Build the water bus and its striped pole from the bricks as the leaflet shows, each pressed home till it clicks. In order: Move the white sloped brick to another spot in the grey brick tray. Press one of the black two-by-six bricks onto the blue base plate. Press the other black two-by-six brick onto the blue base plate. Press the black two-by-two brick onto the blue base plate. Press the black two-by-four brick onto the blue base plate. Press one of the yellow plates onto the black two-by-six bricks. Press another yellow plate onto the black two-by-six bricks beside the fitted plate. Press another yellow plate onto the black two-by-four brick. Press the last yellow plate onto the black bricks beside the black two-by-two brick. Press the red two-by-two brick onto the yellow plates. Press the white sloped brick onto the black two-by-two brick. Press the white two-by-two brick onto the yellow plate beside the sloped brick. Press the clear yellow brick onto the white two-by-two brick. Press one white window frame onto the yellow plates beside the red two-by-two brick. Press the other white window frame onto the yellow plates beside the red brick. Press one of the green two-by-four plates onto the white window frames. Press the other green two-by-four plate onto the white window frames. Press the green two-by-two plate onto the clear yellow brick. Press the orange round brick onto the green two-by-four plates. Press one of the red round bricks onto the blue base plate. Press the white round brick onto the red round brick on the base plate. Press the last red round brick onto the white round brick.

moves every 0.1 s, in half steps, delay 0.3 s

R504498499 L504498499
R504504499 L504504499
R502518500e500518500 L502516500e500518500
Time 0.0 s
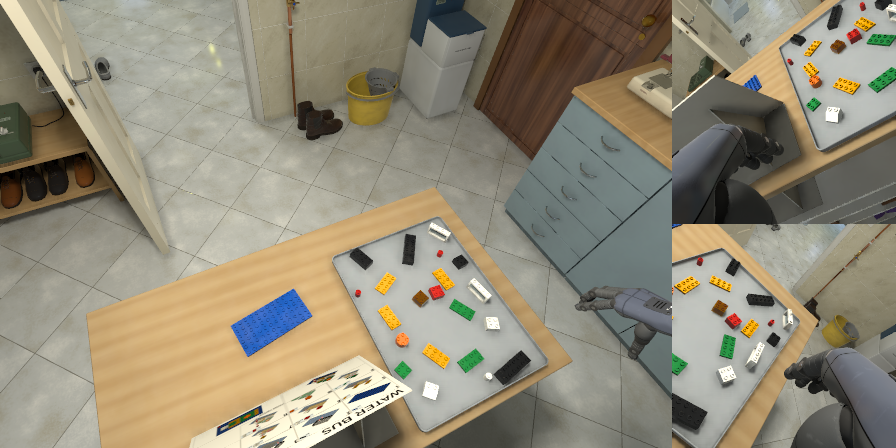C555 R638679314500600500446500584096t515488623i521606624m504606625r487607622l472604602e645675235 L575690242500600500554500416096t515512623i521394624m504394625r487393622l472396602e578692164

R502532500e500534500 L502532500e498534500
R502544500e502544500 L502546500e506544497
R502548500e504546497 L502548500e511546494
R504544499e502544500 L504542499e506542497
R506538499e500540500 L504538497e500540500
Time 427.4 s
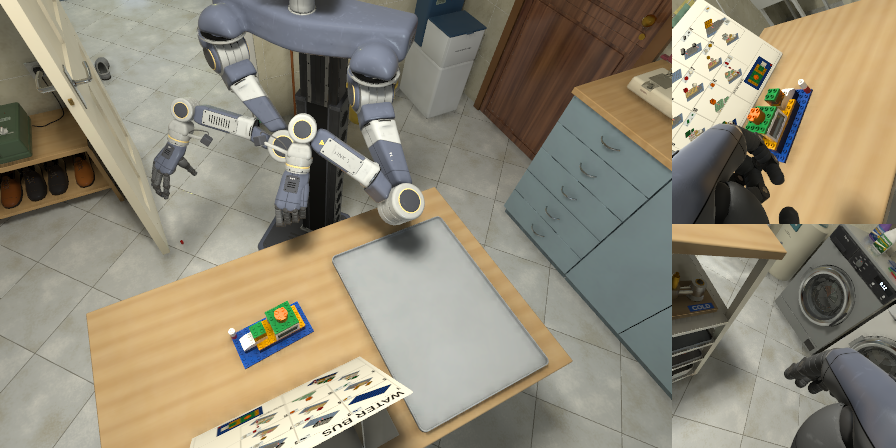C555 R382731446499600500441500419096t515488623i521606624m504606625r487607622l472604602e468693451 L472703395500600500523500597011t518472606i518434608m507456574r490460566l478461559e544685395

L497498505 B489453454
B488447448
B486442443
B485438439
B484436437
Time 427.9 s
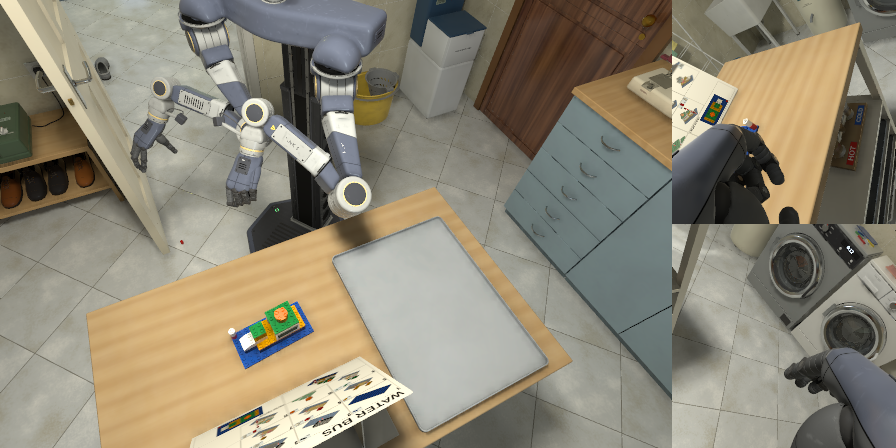C555 R357731475500600500429500429096t515488623i521606624m504606625r487607622l472604602e445694465 L438703411500600500537500593011t518472606i518434608m507456574r490460566l478461559e512685399

B484434435
B483434434
B483435435
B484436437
B486439440
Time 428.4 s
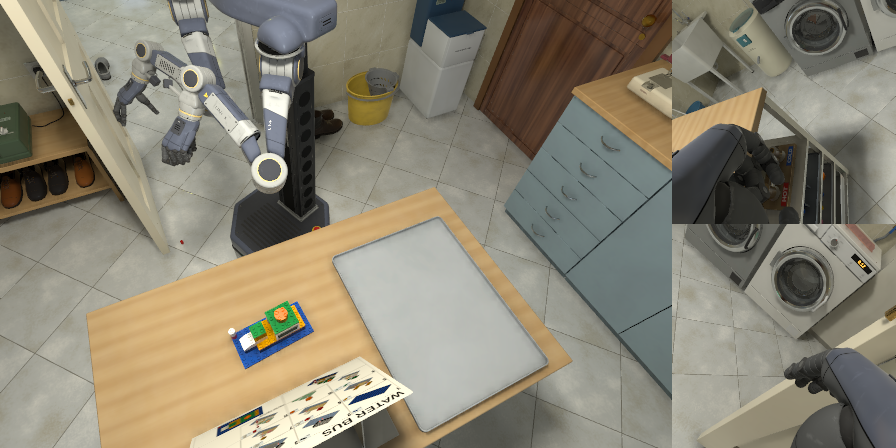C555 R327731528500600500415500448096t515488623i521606624m504606625r487607622l472604602e411694497 L391703447500600500558500581011t518472606i518434608m507456574r490460566l478461559e461685417

B487443444
B488449450
B489455456
B491461462
B493468469
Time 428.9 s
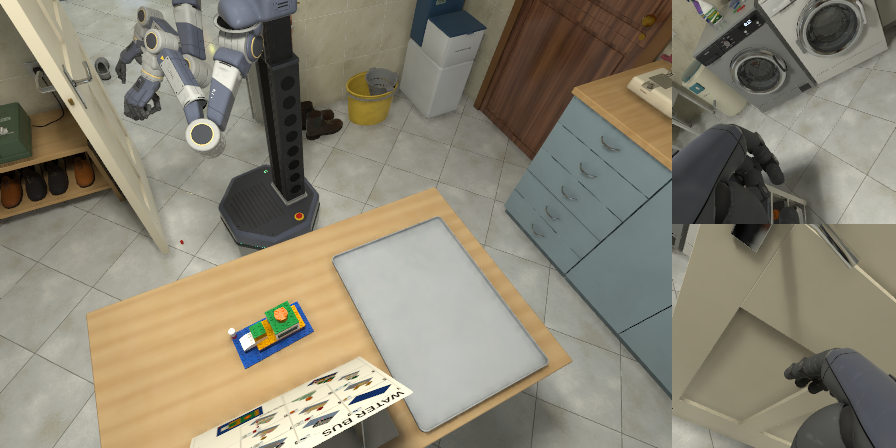C555 R311732585500600500405500469096t515488623i521606624m504606625r487607622l472604602e386694536 L355702491500600500575500566011t518472606i518434608m507456574r490460566l478461559e416685446

B495477477
B497486485
B499494494
hold
hold
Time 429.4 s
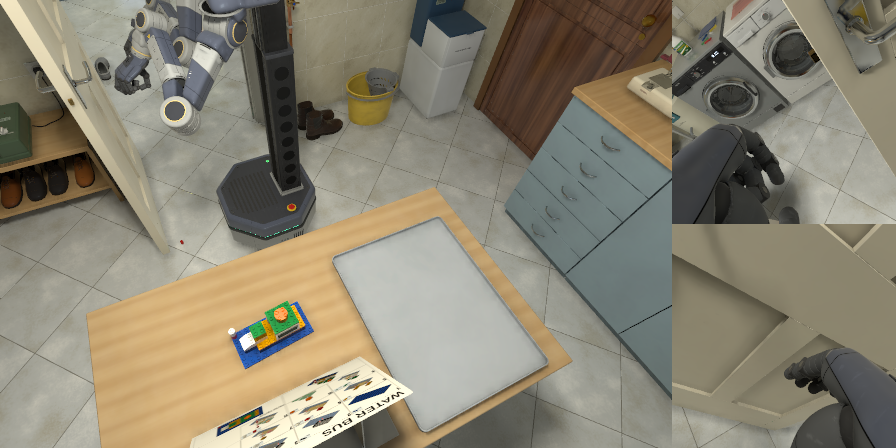C555 R309732616500600500402500481096t515488623i521606624m504606625r487607622l472604602e376694560 L340702518500600499583500556011t518472606i518434608m507456574r490460566l478461559e393685468

hold
hold
hold
L501500504
R502504500 L502504502
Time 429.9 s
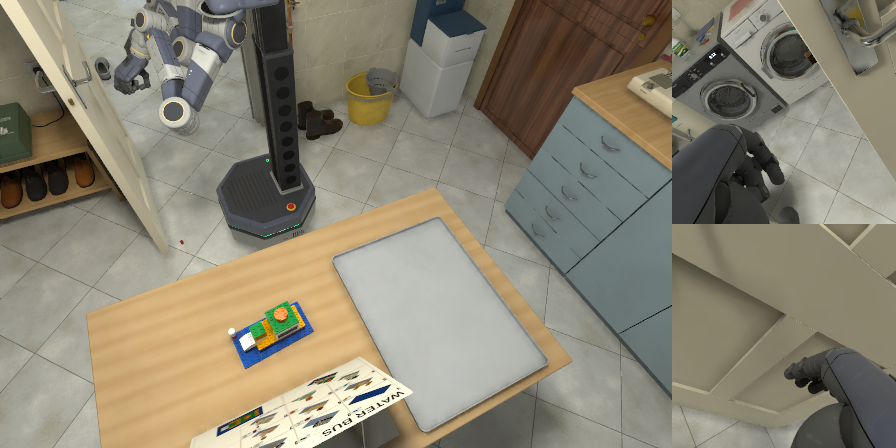C555 R309731616500600500402500481096t515488623i521606624m504606625r487607622l472604602e375693562 L340703517500600500583500556011t518472606i518434608m507456574r490460566l478461559e392685469

R502512500e500512500 L502512500e500512500
R502518500e498522500 L502518500e498520500
R500524502e498528500 L500522502e498526500
R500530502e498532500 L500528502e498530500
R501536504e498538500 L502536502e500536500
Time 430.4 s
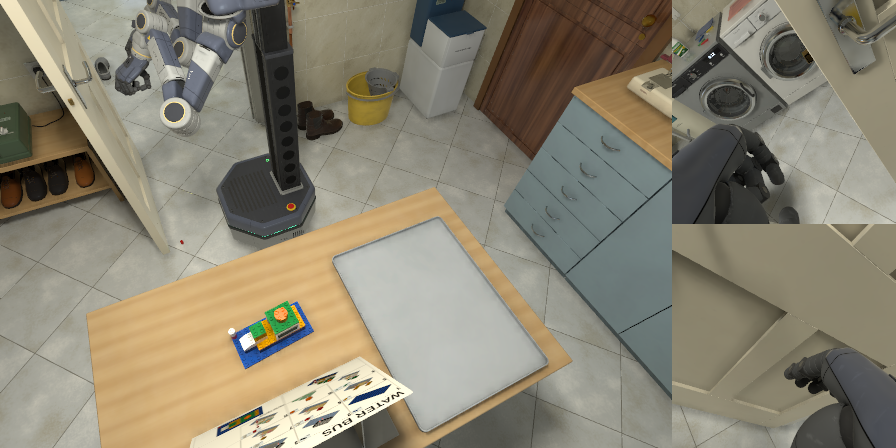C555 R309733616500600500402500481096t515488623i521606624m504606625r487607622l472604602e375694562 L340705518500600500583500556011t518472606i518434608m507456574r490460566l478461559e392686469

R502540502e500540500 L502540502e502540500
R502546502e502540500 L500546502e504544501
R502550502e504542499 L500550502e506546501
R500546502e502542500 L502546502e504544499
R500542502e500542500 L502542502e502542500
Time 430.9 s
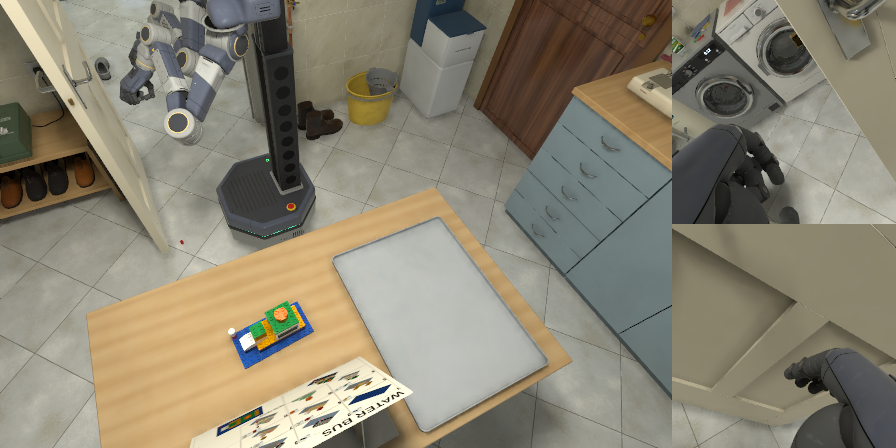C555 R309743616500600500402500481096t515488623i521606624m504606625r487607622l472604602e375704562 L340714518500600500583500556011t518472606i518434608m507456574r490460566l478461559e392696469

R500540502e500540500 L502538502e500540500
R502540502e500540500 L500538502e500540500
R502540502e500540500 L500538502e498540500
R500540502e500542500 L502540502e500542500
R500540502e500542500 L502540502e500542500
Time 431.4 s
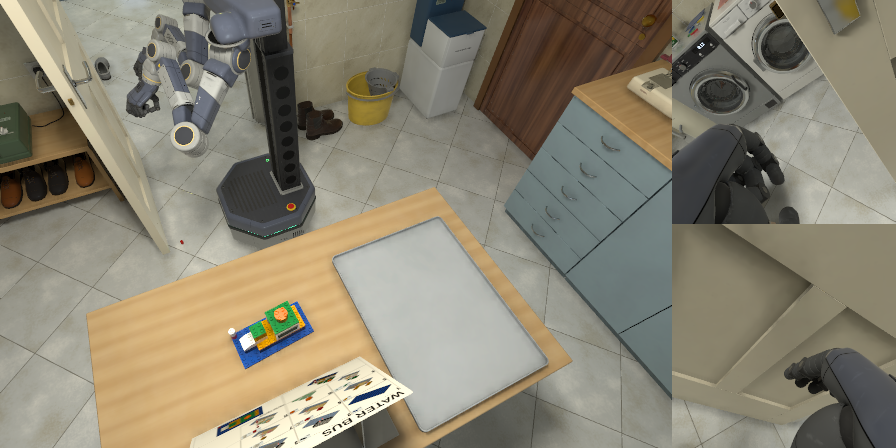C555 R309756616500600500402500481096t515488623i521606624m504606625r487607622l472604602e375715562 L340727518500600500583500556011t518472606i518434608m507456574r490460566l478461559e393708469

R502538502e500540500 L500538502e498540500
R502540502e500540500 L500540502e500540500
R500540500e500540500 L502540502e500540500
R500538500e498540500 L502538502e500540500
R500540502e500540500 L500540502e500540500
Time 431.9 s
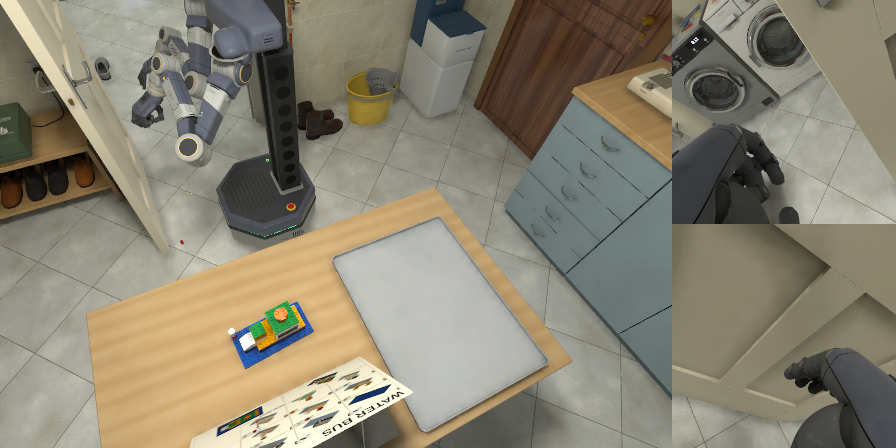C555 R309767616500600500402500481096t515488623i521606624m504606625r487607622l472604602e376727562 L340738518500600500583500556011t518472606i518434608m507456574r490460566l478461559e393719469

R502542502e500540500 L500540502e500540500
R502540502e500542500 L502538502e500540500
R500538502e498542500 L502536502e498540500
R500540502e498542500 L500540502e500542500
R502540502e500542500 L500542502e500542500
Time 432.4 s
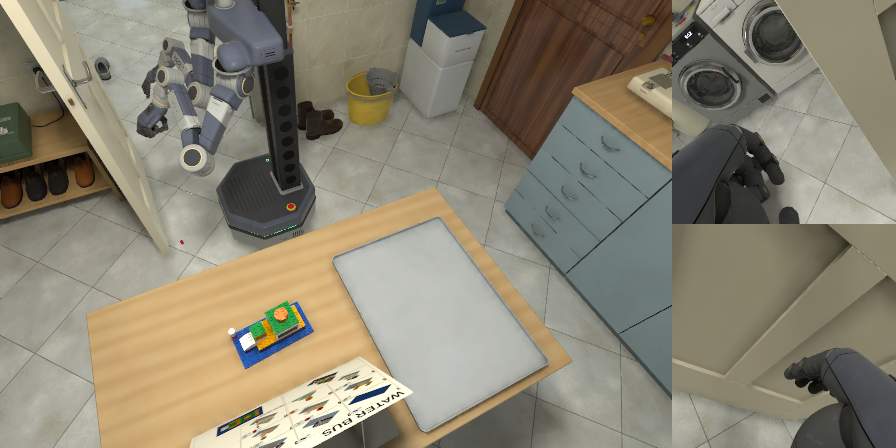C555 R309779616500600500402500481096t515488623i521606624m504606625r487607622l472604602e376738562 L340750518500600500583500556011t518472606i518434608m507456574r490460566l478461559e393730469

R502542502e500542500 L502542502e502542500
R500542502e500540500 L502540502e500542500
R500538500e500540500 L500538502e500540500
R500540500e500540500 L500540502e500540500
R502540502e500540500 L500538500e500540500
